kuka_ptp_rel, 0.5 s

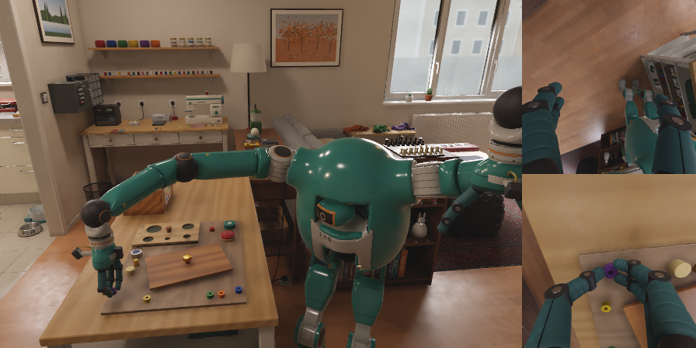R joints 99 75 -86 49 -75 82 -33, 586 -528 44, -1 -1 -100, -88 -47 2, 11, tips 0 -14 144, 12 14 145, -12 14 146. L joints 131 90 -71 99 -62 115 -45, 425 325 335, 0 0 -100, 0 -100 0, 126, tips 0 75 145, 12 -74 147, -12 -74 147. Torso joints 412. Base. Camera 1112 177 662, -85 -40 -34, -42 91 -1

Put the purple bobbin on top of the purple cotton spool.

R: PTP_REL {A1 -1.07, A2 16.16, A3 1.63, A4 10.58, A5 0.74, A6 2.24, A7 -6.56}
R: GRIP(0.0)
L: PTP_REL {A1 -0.02, A2 0.00, A3 -0.01, A4 -0.04, A5 -0.02, A6 -0.01, A7 -0.05}
